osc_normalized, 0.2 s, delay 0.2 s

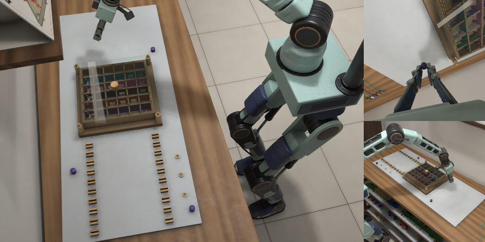R 653 -371 126, 36 -15 -92, 35 94 -1, 16. Base. Camera 602 793 1231, -12 -54 -83, -97 22 0

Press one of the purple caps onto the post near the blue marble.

[0.218, 0.191, 0.001, -0.005, 0.000, 0.178, 1.00, 0.000, 0.000, 0.000]
